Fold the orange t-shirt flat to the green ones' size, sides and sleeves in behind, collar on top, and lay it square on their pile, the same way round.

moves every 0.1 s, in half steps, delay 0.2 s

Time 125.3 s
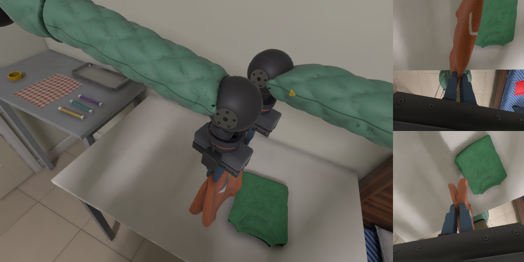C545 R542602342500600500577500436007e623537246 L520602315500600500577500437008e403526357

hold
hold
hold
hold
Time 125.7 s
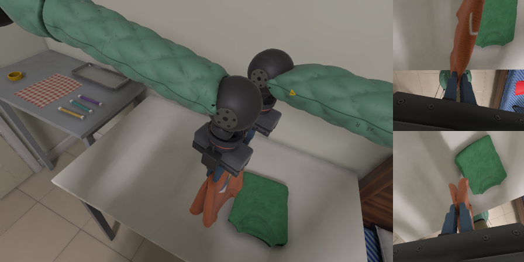C545 R542602342500600500577500436007e623537246 L520601315500600500577500437008e403526357

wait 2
R501496496500502500500 L499496498500504500500
R506496492500506500500 L501496496500506500500
R513496486500510500500 L504496493500508500500
R518496481500512500500e510502483 L506496490500512500500
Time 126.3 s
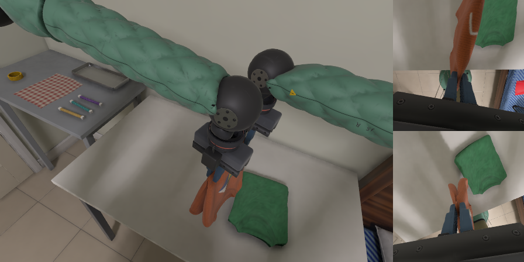C545 R542601342500600500577500436007e623537246 L520601315500600500577500436008e403526357

R526494472500518500500 L509496487499518498500
R530494467500522500500 L511496487501522498500
R535494461500524500500 L513496486502526499500
R538494456499528498500 L517494485500528500500
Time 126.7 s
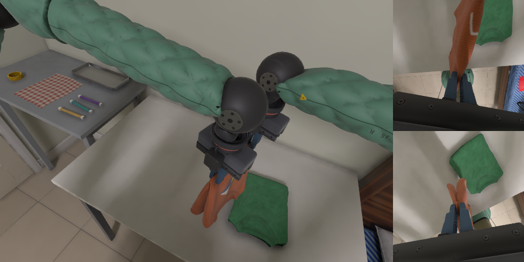C545 R547601338500600500570500429007e626536241 L522601313500600500571500430008e405527357

R536496457499528498500 L518496483500528500500
R533496456500528500500 L516496483500528500500e530514502
R533496454500528500500 L514496484500528500500e529512500
R532496452500530500500 L515496486500530500500
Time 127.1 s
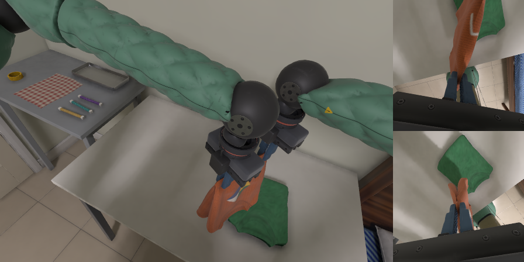C545 R555601330500600500556500417007e630538230 L525601310500600500556500417008e410529358

R529496453500528500500e514510453 L515498486500530500500
R528496451499528498500 L515498486500528500500
R526498449499530498500 L514498484500528500500
R525500448500530500500 L514500484500530500500
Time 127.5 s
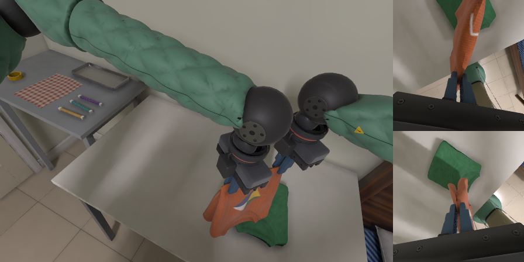C545 R562601321500600500537500407007e634540217 L529601307500600500537500407008e415530357

R523502446498530501500 L516502483499532498500
R522502444498532501500 L516504483499532498500e530520502
R518504443500532500500 L516504483500532500500
R516504444500530500500 L516506481500532500500
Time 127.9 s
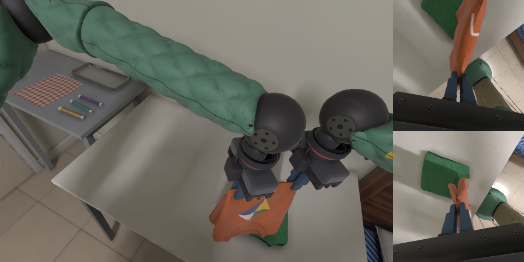C545 R568601310500600500517500401007e638544205 L533601304500600500517500401008e420533358

R515506448499528498500 L514508482500528500500
R512508451499528498500 L512508484500526500500
R507508457500524500500 L511508487500524500500
R503508460498522501500 L509510487500524500500
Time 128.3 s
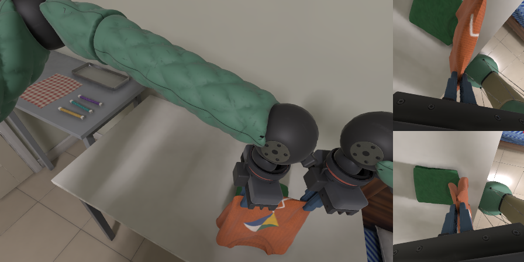C545 R572603299500600500494500400007e640549193 L537603300500600500495500400008e425536358

R503510466498520501500e503514472 L507512488499520498500
R500514469498518501500 L506514490499518498500
R500516471498516501500 L504518491498516501500
R499520473496514501500 L504520491496514501500e519524501
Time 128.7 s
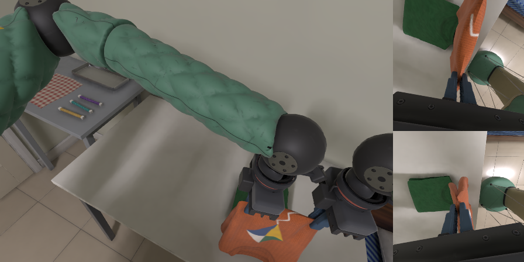C545 R574606290500600500478500402007e641553184 L540606298500600500479500402008e429539358

R498522478496512501500 L504522493496514501500
R497520482496510501500 L502520493496510501500
R498516486496508501500 L500518494496508501500
R497512488496506501500 L499512496498506501500
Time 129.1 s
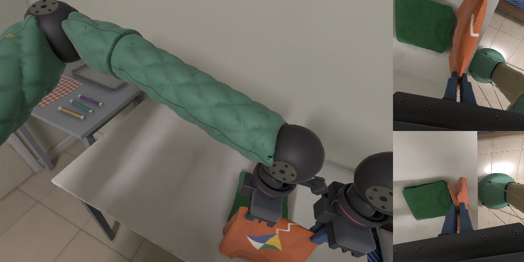C545 R574610285499600498468498405007e641556180 L541610296499600498468498405008e431543358

R496508493 L498508499498504501500
R495504495498502501500 L497504497
hold
R498498499 L498498499
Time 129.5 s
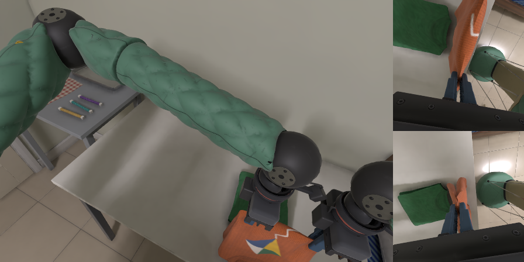C545 R574614283498600495464495407007e642558179 L541614296498600496464495407008e433546359

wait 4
R498498501 L498498501
R499500504 L499500504
R500504508498500501500 L500504508498502501500
R501506512 L503508512496502501500
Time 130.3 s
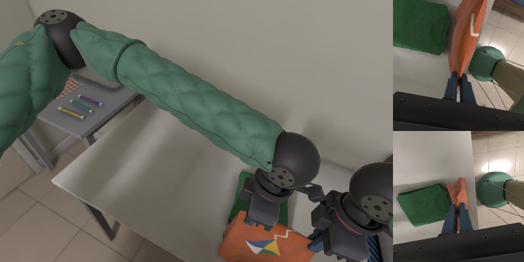C545 R574615283498600495463494407007e642558179 L541615296498600496464495407008e433547359

R505508517496500501500 L505510517496500501500
R506510523496500501500 L506510523496500501500
R510510528494500502500e499486535 L508508529494500502500
R511508532494500502500 L511508532494500502500
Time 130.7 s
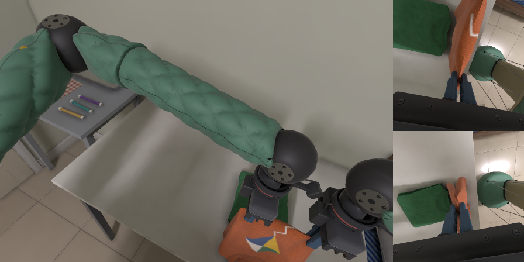C545 R575616286497600493463493407007e642558182 L543617298497600493464493407008e432550360

R511506534494500502500 L511508534494500502500e507520502
R511506534492500502500 L509506535492500502500
R511506534492500502500 L511506534492500502500
R509508535492500502500 L511510534492502502500
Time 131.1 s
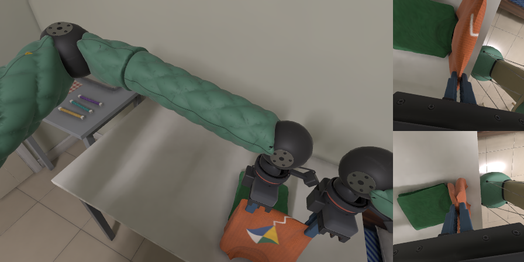C545 R578619292496599489464488408007e641555189 L545619305496599489464488407008e432553361

R509512533493500504500 L511514532493502504500
R510516530491500505500 L508516531491500505500
R510518528490502503500 L508518529490500503500
R508518529490500503500e493492552 L508520529490500503500
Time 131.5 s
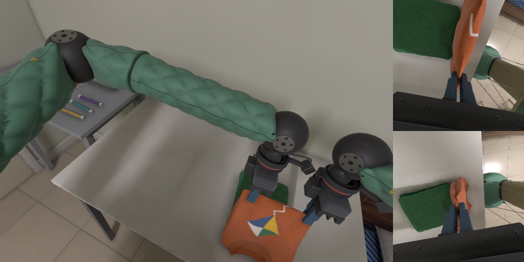C545 R581622300493598483464482408007e641553197 L548622313493598483464482409008e432558362

R508520531490500503500 L508520529490500503500
R510520530491500505500 L510520528491500505500
R510522528493500504500 L510522528491500505500e522534498
R509524526492500502500 L510524528490500503500e518528497
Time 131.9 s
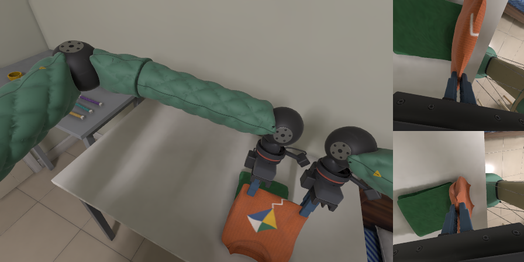C545 R583626306491596475464474410007e640552206 L550626319491597476465475410008e433564363

R507524527490500503500 L510524528490500503500e518534497
R507524527490500503500 L507524527490500503500e518540497
R508520531491500505500 L507522527490500503500
R509526526491500505500 L508526529490500503500
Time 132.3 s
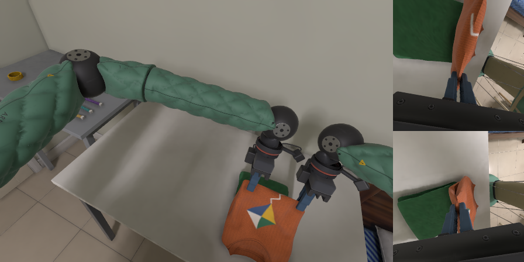C545 R586632312488594469465467412007e638553214 L553632326488594470465467412007e435570362

R509524526490500503500 L510524528491500505500
R509524526490500503500 L509522526491500505500
R507522525490500503500 L509522525490500503500
R507524525490500503500 L507526525490500503500
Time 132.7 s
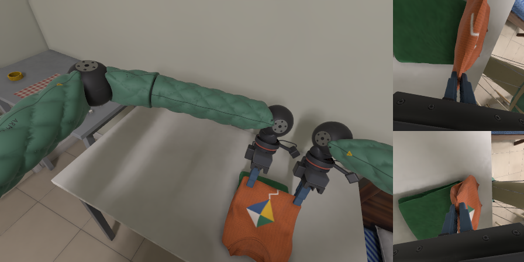C545 R588638319485592462466460415007e637554223 L555638332485592463467460415007e437576362

R507524525491500505500 L507524525491500505500
R509524525491500505500 L507524525489500505500
R509522525490500503500 L507524525488500503500e532534487
R507524525488500503500 L509524525490500503500e538532486
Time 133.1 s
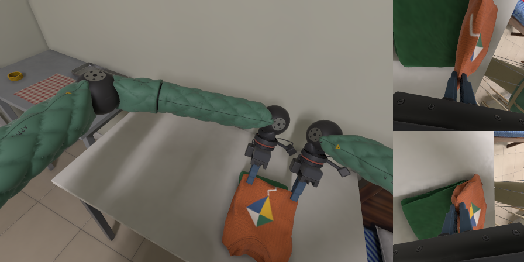C545 R590643324483588456468452418007e635557232 L557643338483588456468453418007e440582361

R507522525488500503500 L507522525491500505500e537532484
R509524525488500503500 L507524525489500505500e536536482
R507518527491500505500 L507518527488500503500
R507520525491500505500 L509520525490500503500
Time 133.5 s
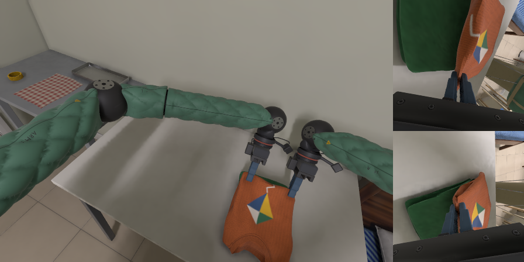C545 R593649330480583449469445422007e632560241 L559649343480584450469446422007e444587359

R507520525490500503500 L509520525491500505500
R509518525488500503500 L507518525489500505500
R507518525488500503500 L507518525489500505500
R509516525490500503500 L507518525490500503500
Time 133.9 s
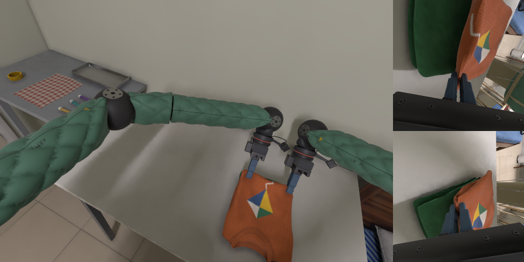C545 R595654336478579443471439427007e628563250 L562654349478579443471439426007e450592357

R506514523494500502500 L508512521494500502500
R505510519496500501500 L503510518
R502508514 L502508514498500501500
R501506510 L501508512
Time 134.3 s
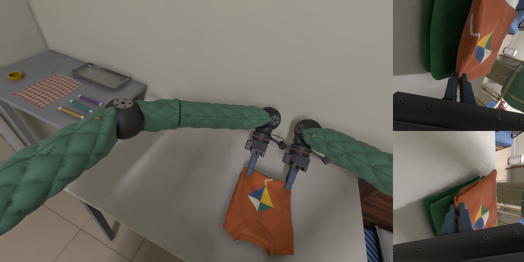C545 R597658341476574437473433431007e624568258 L564658354475574438473433431007e456597354

R502504508500500500500 L502504506
L499500504
R499498502 L499498502
hold
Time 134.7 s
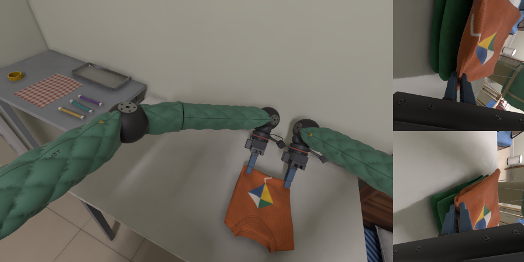C545 R598660344475573437473432432007e623570261 L565660357475573437473432432007e458599352

hold
hold
R499496502 L499498502
R502496506 L500498506
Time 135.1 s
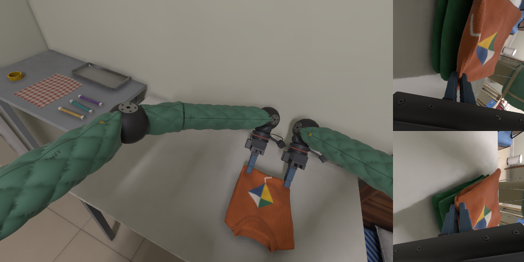C545 R598660344475573437473432432007e622570262 L565660358475574437473432432007e459599352

R503498510498500501500 L500498508498500501500
R503498510496500501500 L503498510496500501500
R503498510494500502500 L503498510494500502500
R502498508 L502496506
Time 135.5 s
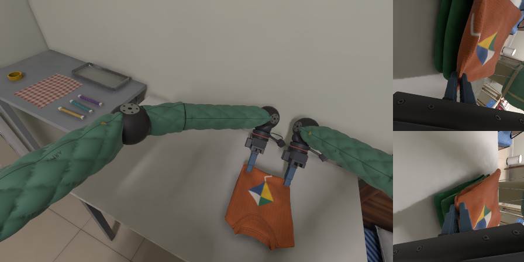C545 R599661346475573436473431433007e622570263 L565660359475573436473432432007e460599351

R499498504498500501500 L499496502498500501500
hold
hold
hold
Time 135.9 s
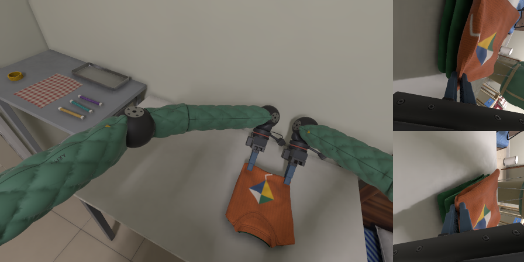C545 R599661348474571434474429434007e620571266 L566661361474571434474430434007e463600349

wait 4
R498496499500500500511 L495496497500500500511
hold
hold
hold
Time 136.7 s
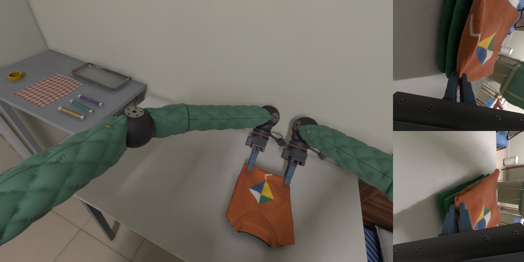C545 R599661348474571434474429434014e620572266 L566661361474571435474430434007e463600349

hold
L498498499
hold
hold
hold
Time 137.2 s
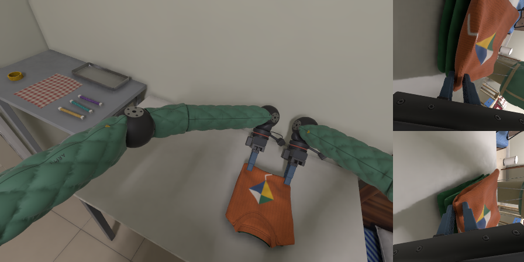C545 R599661348474571434474429434018e620572266 L566661361474571434474430434018e463600349

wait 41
R498496499500500500512 L497496497500500500512
hold
hold
L496496499
Le533502483
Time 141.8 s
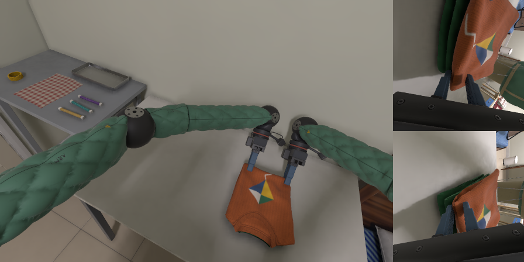C545 R599661348474571434474429434030e620572266 L566661361474571434474430434030e463600349

Re485508521
hold
R498494499
L498496501
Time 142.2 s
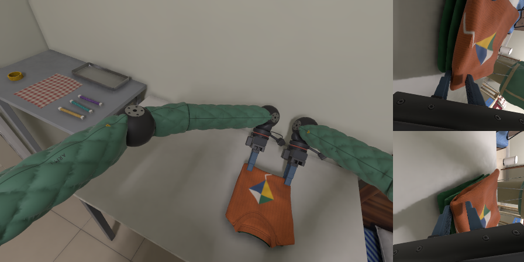C545 R599661348474571434474429434030e620571266 L566660361474571434474429434030e463599349

R501494502 L499496502
R503490510 L502492508
R504484515 L503486512
R505480519 L505480517
